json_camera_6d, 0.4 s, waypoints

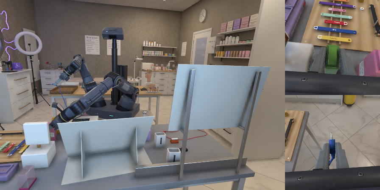R -713 -90 1281, -70 71 -8, -35 -24 90, 11. L -549 200 878, -82 57 -4, -22 -25 94, 26. Base. Camera 545, 4 -97 -25
{"right": {"position": [-0.713, -0.090, 1.281], "rotation": [-0.620, -0.664, -0.418, -0.351, -0.242, 0.905], "gripper": 0.011}, "left": {"position": [-0.549, 0.200, 0.878], "rotation": [-0.532, -0.781, -0.327, -0.216, -0.249, 0.944], "gripper": 0.026}, "base": [0.000, 0.000, 0.000]}

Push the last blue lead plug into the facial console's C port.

{"right": {"position": [-0.736, -0.098, 1.302], "rotation": [-0.646, -0.674, -0.359, -0.264, -0.245, 0.933], "gripper": 0.000}, "left": {"position": [-0.547, 0.201, 0.880], "rotation": [-0.529, -0.784, -0.326, -0.215, -0.248, 0.945], "gripper": 0.000}, "base": [0.000, 0.000, 0.000]}
